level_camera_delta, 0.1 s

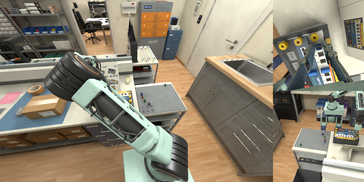R -262 548 487, 0 100 0, -13 0 99, 26. Base. Camera 677, 0 72 69, 100 0 0

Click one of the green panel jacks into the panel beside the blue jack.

R504484501500499500500 B500500500
